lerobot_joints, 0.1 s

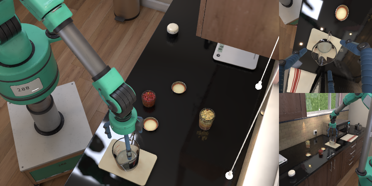R joints -28 20 25 84 -2 50 9, 702 343 165, 4 -1 -100, -34 94 -2, 128. Torso joints 182. Camera 1338 202 1430, -54 18 -82, 35 94 -3
{"j1.pos": -27.5, "j2.pos": 19.6, "j3.pos": 25.2, "j4.pos": 83.7, "j5.pos": -1.8, "j6.pos": 49.7, "j7.pos": 8.7, "grip.pos": 100, "t1.pos": 181.5}

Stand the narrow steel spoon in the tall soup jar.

{"j1.pos": -29.4, "j2.pos": 10.2, "j3.pos": 30.0, "j4.pos": 93.6, "j5.pos": -0.2, "j6.pos": 33.7, "j7.pos": 18.6, "grip.pos": 69, "t1.pos": 181.4}
